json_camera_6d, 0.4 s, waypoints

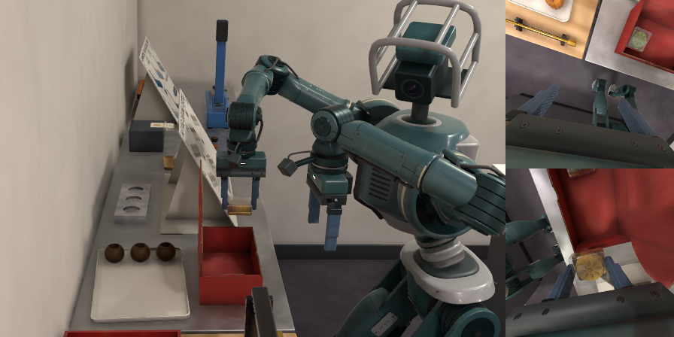R -31 81 1640, -4 94 34, -100 -1 -8, 56. L 130 115 1337, -6 94 34, -17 -34 92, 110. Base. Camera 1633, 5 -94 -34
{"right": {"position": [-0.031, 0.081, 1.640], "rotation": [0.074, 0.341, -0.937, -0.996, -0.014, -0.083], "gripper": 0.056}, "left": {"position": [0.130, 0.115, 1.337], "rotation": [-0.983, 0.002, -0.182, -0.171, -0.344, 0.923], "gripper": 0.110}, "base": [0.000, 0.000, 0.000]}

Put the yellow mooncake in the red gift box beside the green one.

{"right": {"position": [-0.046, 0.144, 1.536], "rotation": [0.074, 0.337, -0.938, -0.996, -0.018, -0.085], "gripper": 0.047}, "left": {"position": [0.130, 0.115, 1.337], "rotation": [-0.983, 0.002, -0.182, -0.171, -0.345, 0.923], "gripper": 0.110}, "base": [0.000, 0.000, 0.000]}
